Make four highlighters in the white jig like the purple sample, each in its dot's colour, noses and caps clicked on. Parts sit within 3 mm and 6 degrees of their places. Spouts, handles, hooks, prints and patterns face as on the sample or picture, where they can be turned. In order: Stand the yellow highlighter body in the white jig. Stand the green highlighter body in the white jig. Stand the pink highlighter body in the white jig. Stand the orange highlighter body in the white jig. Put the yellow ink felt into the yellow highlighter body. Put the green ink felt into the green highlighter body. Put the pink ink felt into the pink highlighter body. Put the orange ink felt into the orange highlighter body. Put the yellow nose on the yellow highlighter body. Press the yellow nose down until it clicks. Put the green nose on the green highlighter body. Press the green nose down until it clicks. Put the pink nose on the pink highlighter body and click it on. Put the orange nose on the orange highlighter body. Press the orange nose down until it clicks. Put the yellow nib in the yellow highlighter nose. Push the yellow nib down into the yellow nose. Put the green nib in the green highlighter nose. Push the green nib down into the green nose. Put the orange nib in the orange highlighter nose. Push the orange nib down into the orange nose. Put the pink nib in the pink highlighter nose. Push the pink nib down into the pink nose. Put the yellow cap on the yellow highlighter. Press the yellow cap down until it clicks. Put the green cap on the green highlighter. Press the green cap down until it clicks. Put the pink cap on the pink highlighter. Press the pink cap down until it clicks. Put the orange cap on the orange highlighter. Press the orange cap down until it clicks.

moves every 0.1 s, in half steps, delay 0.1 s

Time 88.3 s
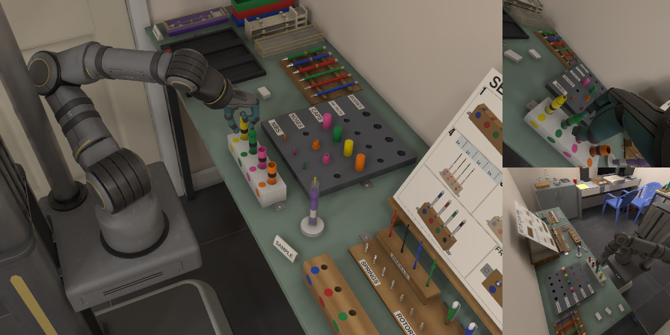C545 R492684467501600500592500540011t513523605i513556605m506538558e397655478

R503524499t499499500e500508504
R501524498i499502501
R501524498i499503501m500500501
Ri499504502
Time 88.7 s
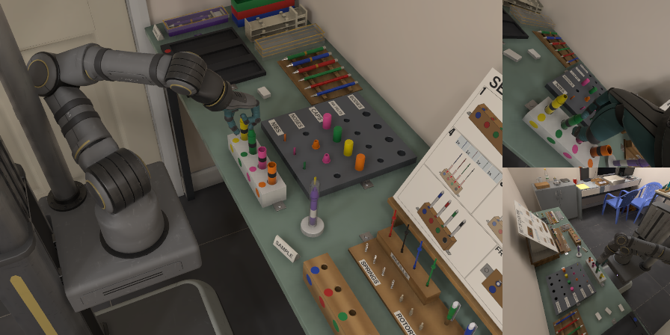C545 R492685467502600500592498540011t513523604i513554604m506538560e397656478

Ri499505502
Ri499506502m500499501
hold
R501522498i499507502
R501512498i499508502
R504498497
R517478498i500508502
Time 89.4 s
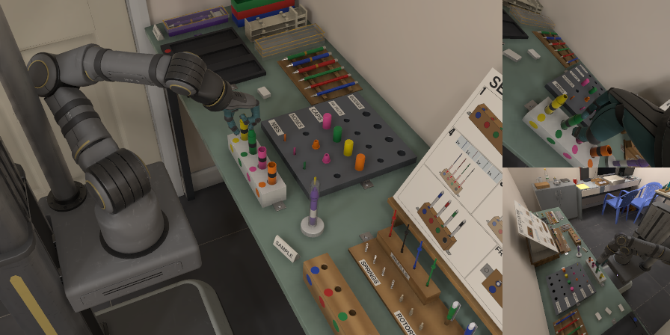C545 R492685467502600501592498540011t513522604i513555605m506537562e397656478

R538462497e542464506
R573476498i500501500e570448509
R603508497i500496499e590438504
R619538496i500495499m499500501e601436496
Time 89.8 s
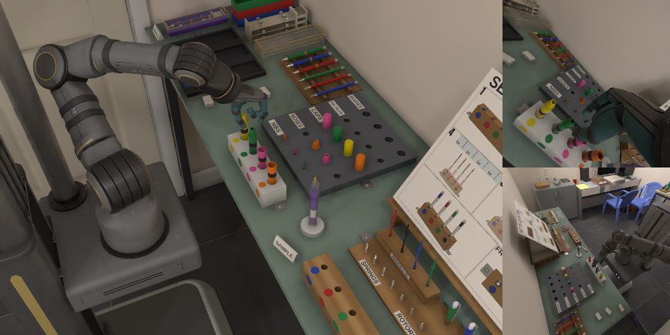C545 R498680467500600500592500540014t513522604i513562607m506537562e403650479

R622552496e607444490
R619560496e608454486
R615566496e609466485
R607574497e608482488
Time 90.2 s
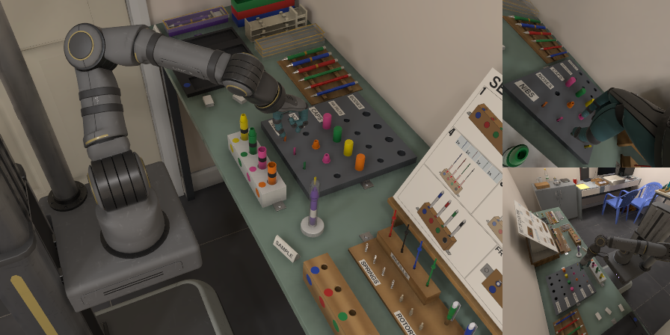C545 R519689466499600500592501540012t513522604i513558606m505537562e423640477

R596578498e603498493
R564574497
R532562499
R509540500501502498500
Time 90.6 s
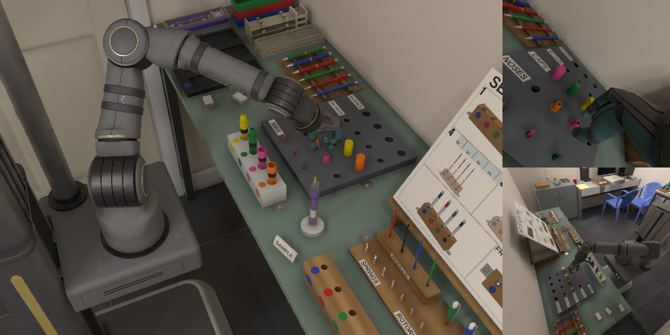C545 R537702466499600500592501540012t512522604i513557606m505537562e441638476

R500518500
hold
hold
hold
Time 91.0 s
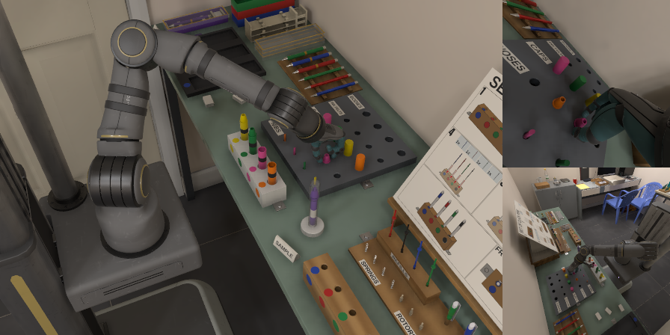C545 R537707466500600500592500539012t512522605i513557606m505537562e443638476

Rt500502500i500496500
Rt500505500i500494500
Ri500494500
Rt500505500i500493500
Rt500504500i501494500
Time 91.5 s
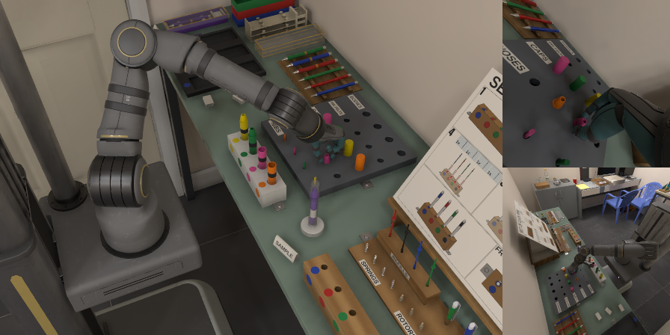C545 R537707466500600500592500539007t513525605i513553606m505537562e443638476

Rt500501500i500497500
Rt501505499i501494498m500500499
Rt501506498m501500497
R501494498t501509498i502492498
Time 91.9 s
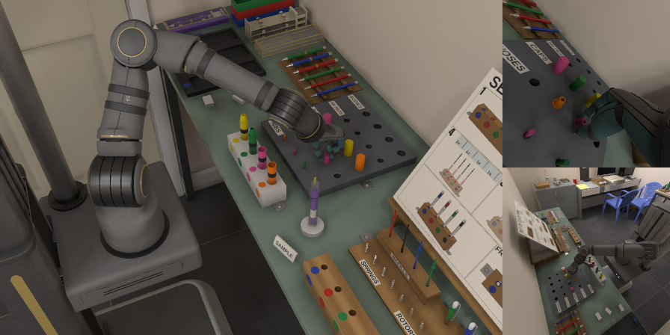C545 R537707466500600500592500539005t513526605i513550606m505537562e443638476

R501468498i501493498m500500497
R495438497t500506498i501494498m500500497
R470426493t500505499e455488495
R442430486e434490497
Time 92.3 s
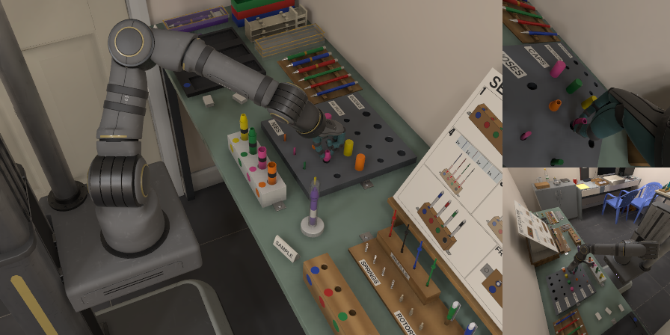C545 R537702466500600500592500539003t513527605i513550606m505537559e442637475

R422440480e420496501
R416448479e417506504
R413454477e418516507
R410458478e420524510
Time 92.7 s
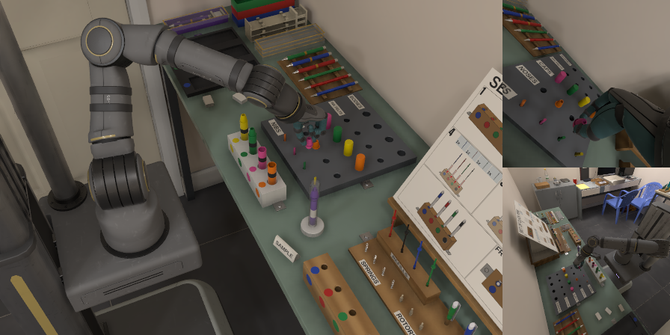C545 R525690463500600500592499539004t513527605i514549606m505537557e428636475

R408462477t501508498e422532511
R410470478i501493498m500500499e427536510
R429488481e442534508
R450504488e461524505
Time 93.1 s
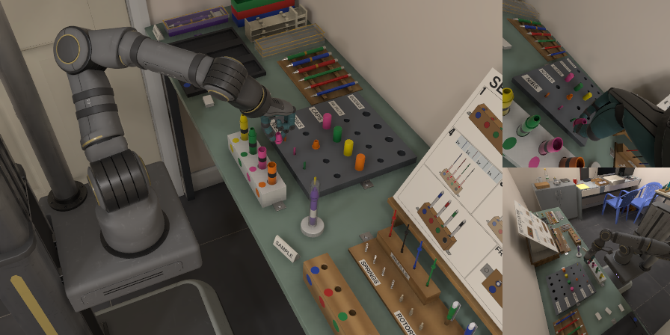C545 R508683459501600500592499539004t513527605i513549606m505537557e414642477

R477510492m500500499e480514503
R493506496t501506498i501494498e493504501
Re500500500
Rm500500501
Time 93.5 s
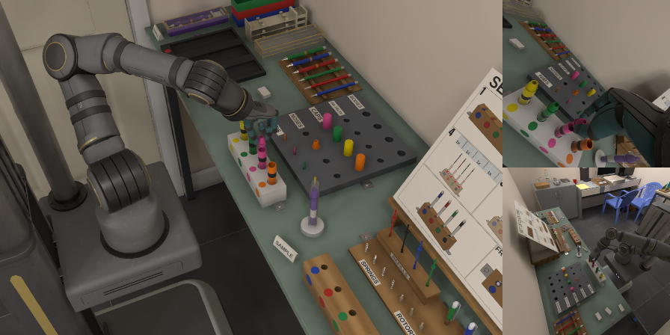C545 R502684458500600500592500539003t513527605i514549606m506537556e409645477

Ri500494499
R501502498
R503510499
R503518499
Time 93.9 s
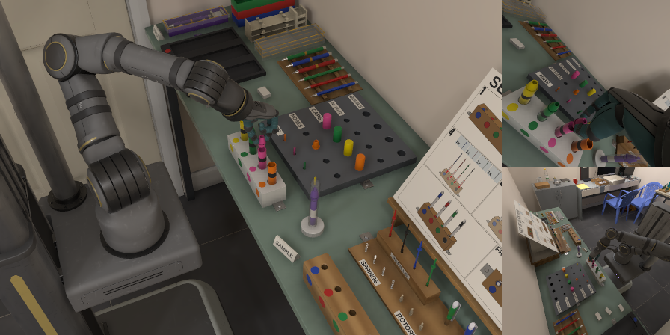C545 R502684458500600500592500539004t513527605i513550606m506537557e409645477

R503520499
R503518499
R502514501
R502512501
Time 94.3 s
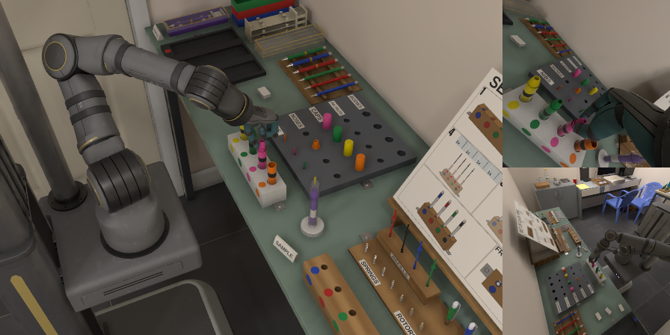C545 R502687458500600500592500539003t513527605i513550606m506537557e408645477

R500508500
hold
hold
hold
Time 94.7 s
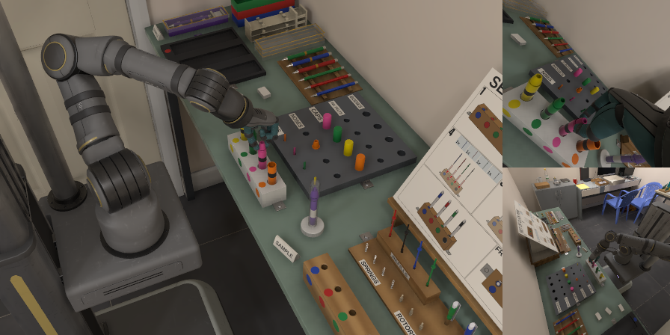C545 R502688458500600500592500539003t513527605i513550606m506537557e408645477

Rt500503499i501497499
R503500499t500499500i500499500
Ri500501500
R503496499t500498500i499502500e504504505
R501480498t500498500i499503500e504502505
R499466497t500497500i499503500e503502504
